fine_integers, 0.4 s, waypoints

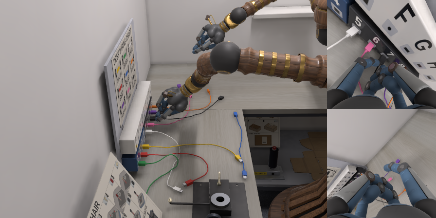R 701 -466 245, 78 5 -63, -63 -4 -78, 0, tips 0 27 137, 22 0 179, 0 -26 94, -23 1 179. L 849 -60 64, 74 6 -67, 67 7 74, 0, tips 0 -26 137, 13 -9 177, 0 26 94, -13 -8 176. Base. Camera 508 1443 962, 17 -85 -49, -98 -17 -6
70078,-46633,24484,-17279,16310,-7802,0,0,2674,13669,2213,27,17888,0,-2594,9372,-2265,52,17886,84859,-6013,6427,16473,18256,7946,0,0,-2647,13680,1304,-912,17694,0,2580,9419,-1277,-772,17593,0,0,0

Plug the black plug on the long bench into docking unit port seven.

70166,-46670,24379,-17215,16398,-7845,0,0,3463,12074,2169,-22,17817,1,-2504,11011,-2328,129,17917,86634,-5710,6827,16372,18206,7991,0,0,-3388,12169,-712,-372,16411,-1,2479,11012,715,-321,16311,-15,-35,1
